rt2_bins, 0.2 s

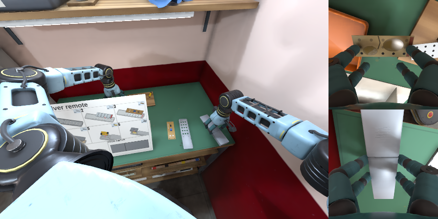R 545 -10 61, 0 0 -100, -79 61 0, 42, tips 18 -29 131, 19 29 131, -19 29 131, -19 -29 131. L 410 571 64, 0 0 -100, 87 -49 0, 79, tips 19 47 131, 19 -48 131, -19 -34 131, -19 34 131. Base. Head 31 50. Camera 120 43 628, 54 33 -77, 52 -85 0

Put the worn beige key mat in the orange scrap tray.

0 128 128 128 128 128 128 194 128 128 128 128 128 128 128 128 128 128 128 128 117 139 128 129 129 119 110 128 128 128 128 128 128 128 128 128 128 128 128 128 128 128 128 128
